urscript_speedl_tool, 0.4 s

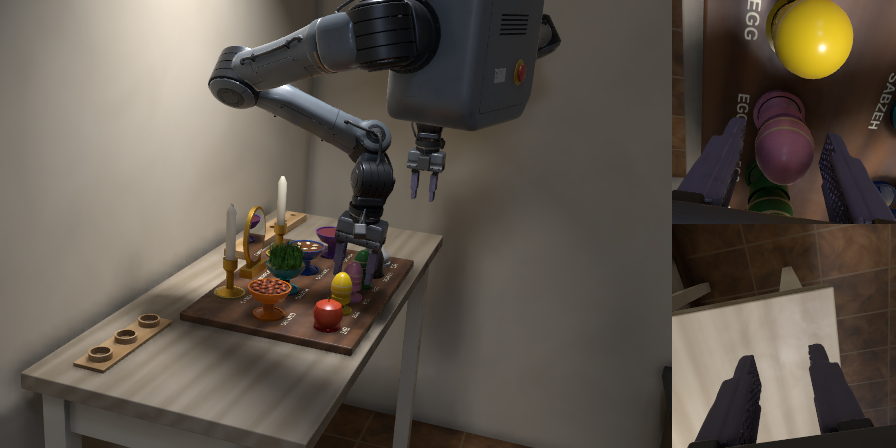R 272 519 1990, 0 100 0, 95 0 -31, 38. L 74 558 1467, -10 99 10, -94 -12 31, 57. Base. Camera 634, 2 30 95, 100 -7 0

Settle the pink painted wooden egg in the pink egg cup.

speedl(in_tool([0.000, 0.000, 0.000, 0.00, 0.00, 0.00]), a=5) # right
rq_move(151) # right
speedl(in_tool([-0.002, 0.000, 0.004, 0.00, 0.00, 0.00]), a=5) # left
rq_move(113) # left
set_base([0.000, 0.000, 0.000])
